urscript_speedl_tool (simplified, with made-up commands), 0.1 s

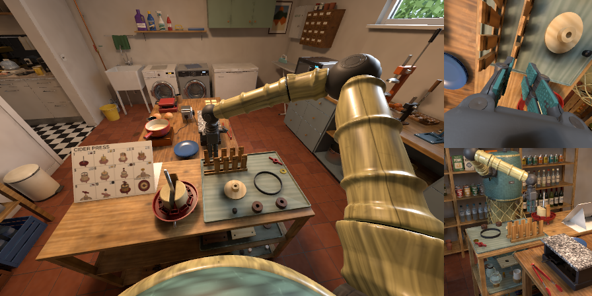R -51 544 611, -1 100 0, 14 0 -99, 27. Base. Head -8 40. Camera 742, 0 64 77, 100 0 0

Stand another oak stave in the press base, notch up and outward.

speedl(in_tool([0.043, -0.024, 0.072, 0.00, 0.00, 0.00]), a=5)
rq_move(193)
set_base([0.000, 0.000, 0.00])
set_head([0.00, 0.00])
